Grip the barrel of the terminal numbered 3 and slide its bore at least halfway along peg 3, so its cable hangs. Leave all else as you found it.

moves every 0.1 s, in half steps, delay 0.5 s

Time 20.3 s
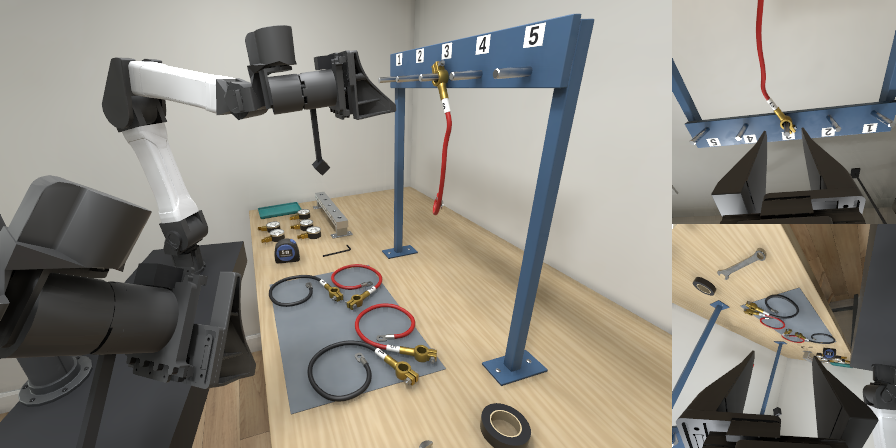C523 R465571322544559567411520541075 L524513405596494526473498596045

hold
hold
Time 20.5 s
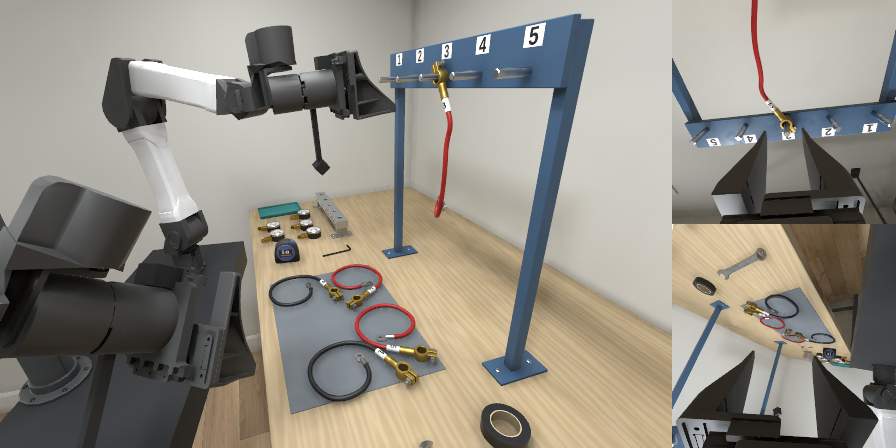C523 R465571322544559567411520541075 L524513405596494526473498596045

hold
hold
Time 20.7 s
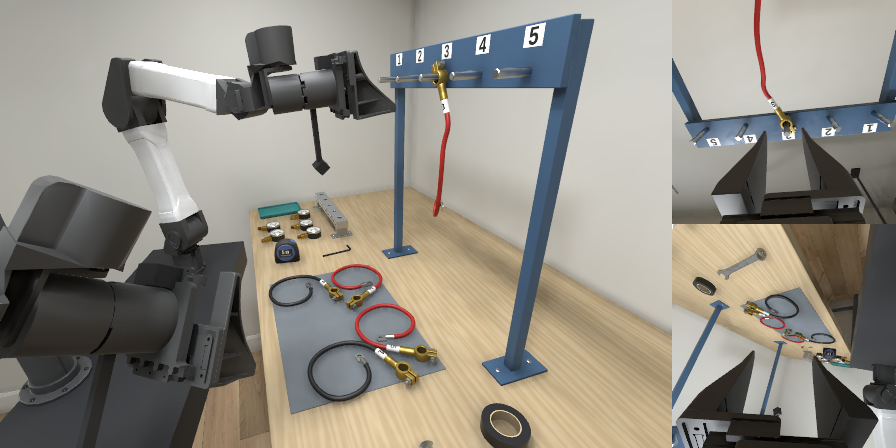C523 R465571322544559567411520541075 L524513405596494526473498596045

hold
hold
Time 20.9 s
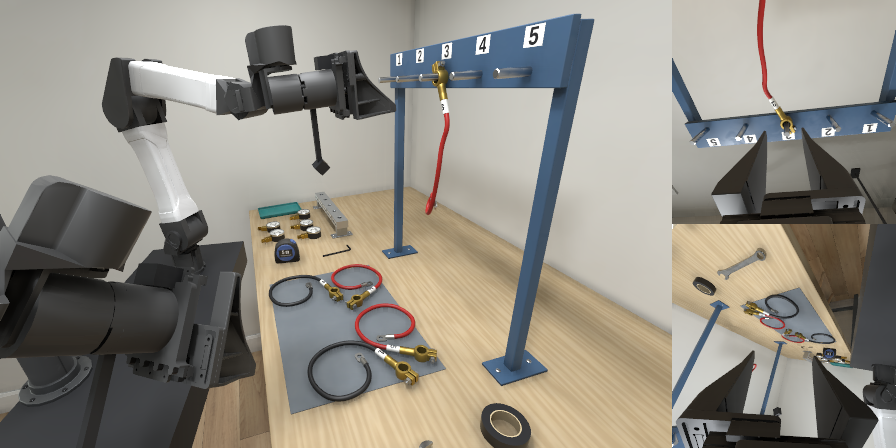C523 R465571322544559567411520541075 L524513405596494526473498596045

hold
hold
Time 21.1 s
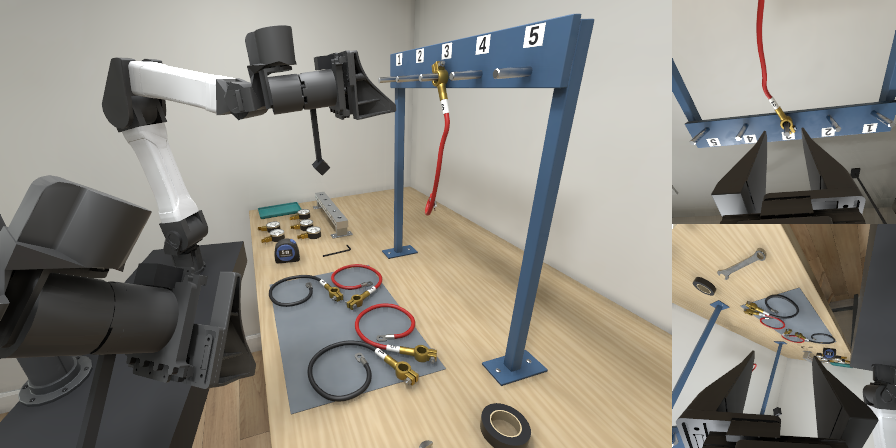C523 R465571322544559567411520541075 L524513405596494526473498596045

hold
hold
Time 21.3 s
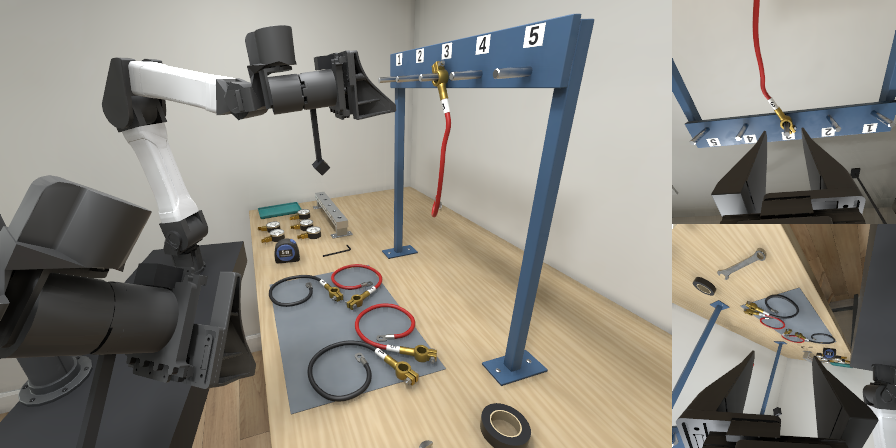C523 R465571322544559567411520541075 L524513405596494526473498596045

hold
hold
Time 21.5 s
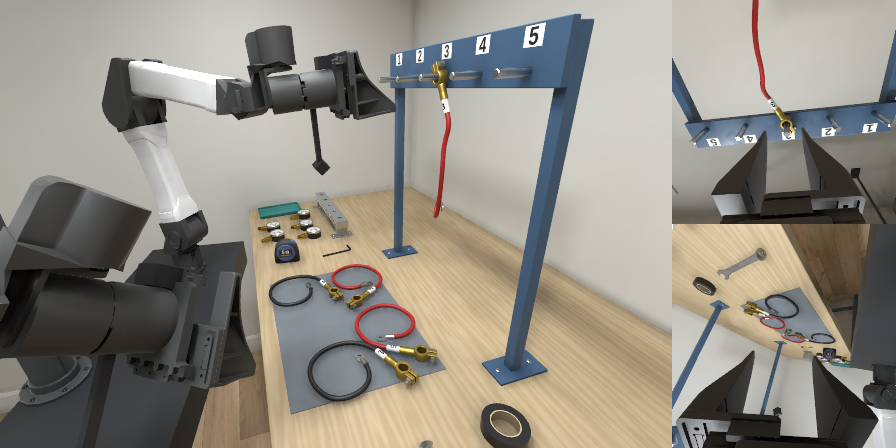C523 R465571322544559567411520541075 L524513405596494526473498596045

hold
hold
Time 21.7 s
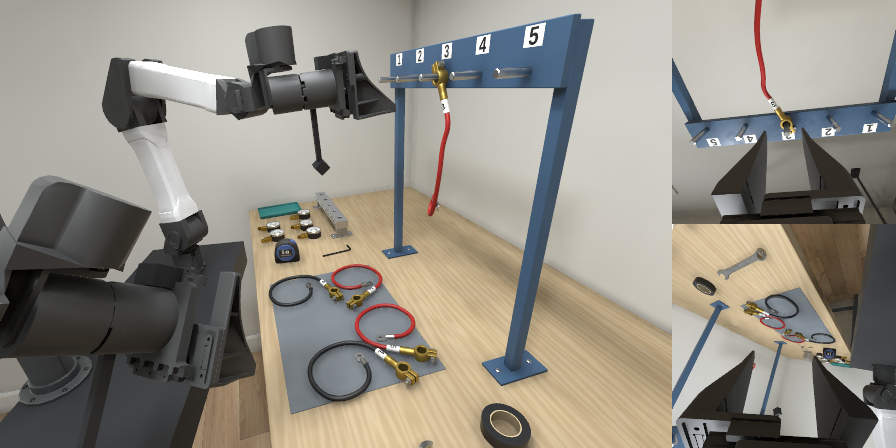C523 R465571322544559567411520541075 L524513405596494526473498596045

hold
hold
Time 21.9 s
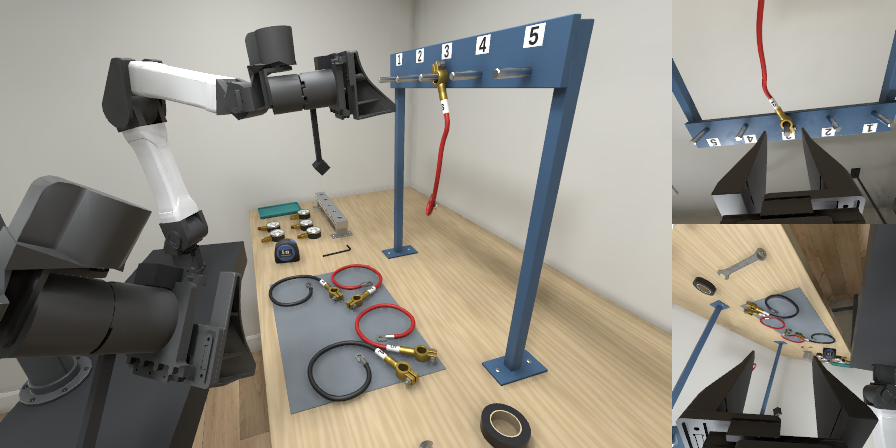C523 R465571322544559567411520541075 L524513405596494526473498596045

hold
hold
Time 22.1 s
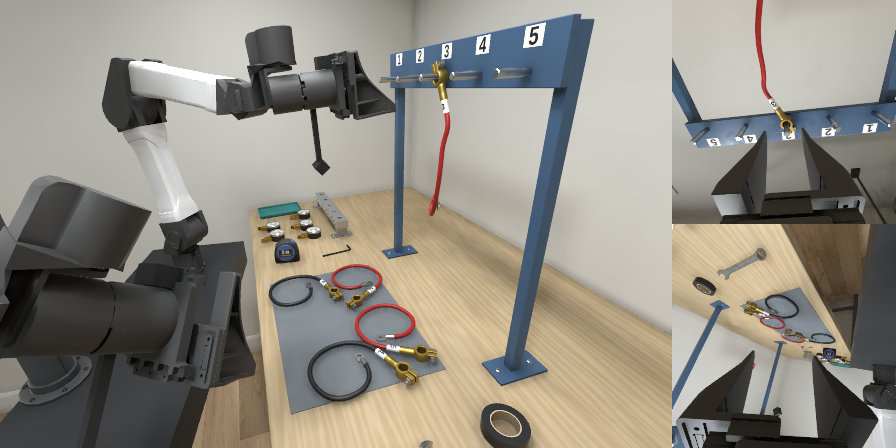C523 R465571322544559567411520541075 L524513405596494526473498596045

hold
hold
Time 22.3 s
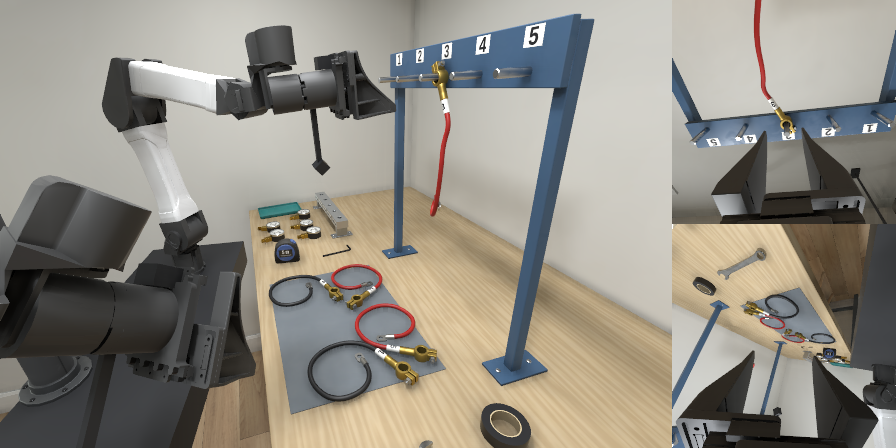C523 R465571322544559567411520541075 L524513405596494526473498596045

hold
hold
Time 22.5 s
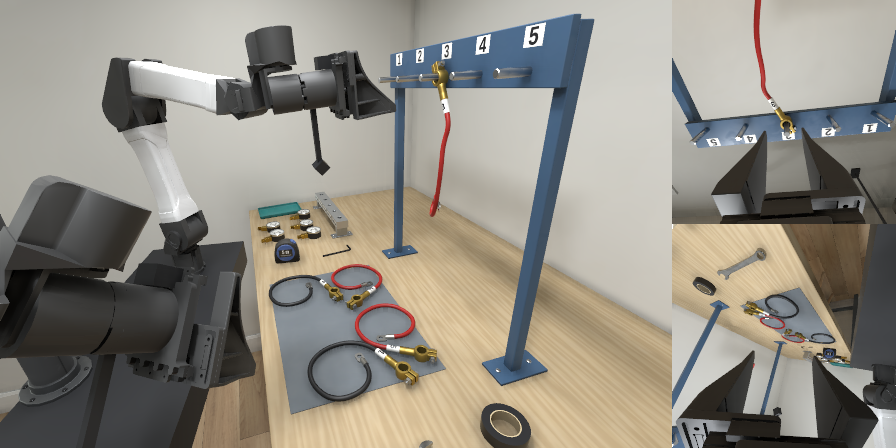C523 R465571322544559567411520541075 L524513405596494526473498596045

hold
hold
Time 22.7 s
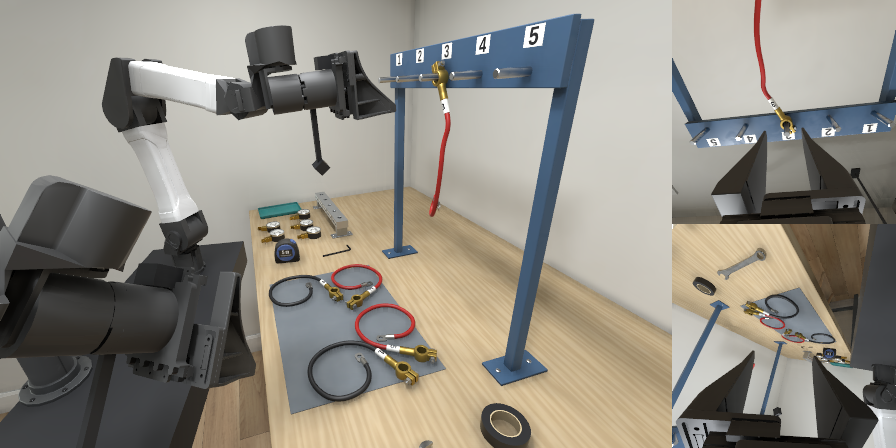C523 R465571322544559567411520541075 L524513405596494526473498596045

hold
hold
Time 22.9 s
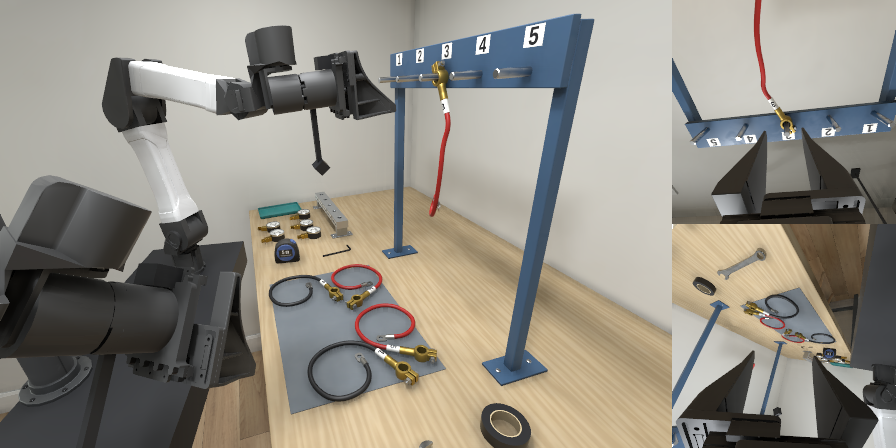C523 R465571322544559567411520541075 L524513405596494526473498596045

hold
hold
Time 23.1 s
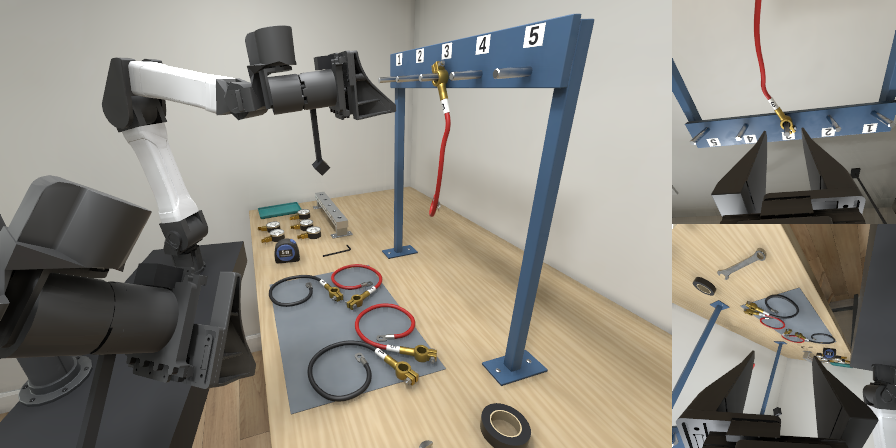C523 R465571322544559567411520541075 L524513405596494526473498596045

done
